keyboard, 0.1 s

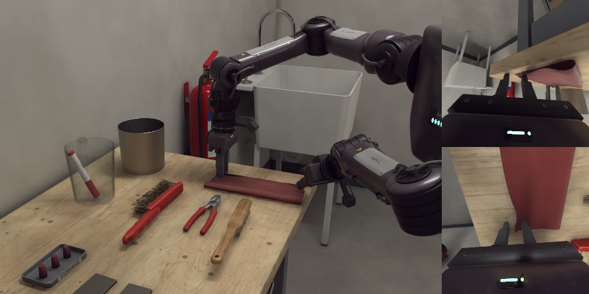R 7 568 1218, -2 100 -5, -35 -5 -94, 26. L 232 566 1134, -32 65 69, -92 -3 -40, 26. Camera 582, 0 38 93, 100 -1 0

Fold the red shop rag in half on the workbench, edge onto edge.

R> x26 L> x26
